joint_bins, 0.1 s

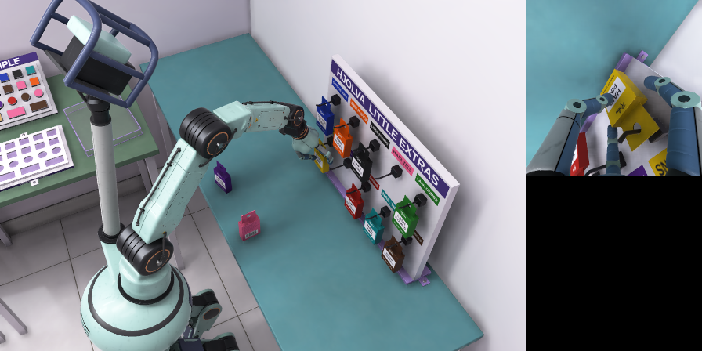R joints -19 24 88 -20 35 33, 598 168 937, 43 -1 -90, 90 -1 43, 67, tips 0 -10 147, 51 26 148, -52 26 148. Torso joints 185. Base. Camera -35 -839 2231, 26 59 -76, 91 -42 -2

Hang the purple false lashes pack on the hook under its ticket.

128 128 128 128 128 128 124 128 128 128 125 126 128 133 126 128 128 128 128 128
